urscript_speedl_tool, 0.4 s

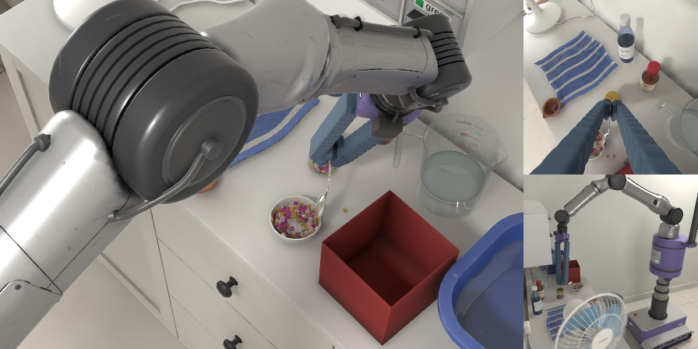R 97 1092 836, -19 90 39, 98 21 0, 0. Camera 1191, -1 81 59, 100 1 0

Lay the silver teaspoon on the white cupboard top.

speedl(in_tool([0.013, -0.055, -0.013, -0.24, -0.10, -0.12]), a=5)
rq_move(255)
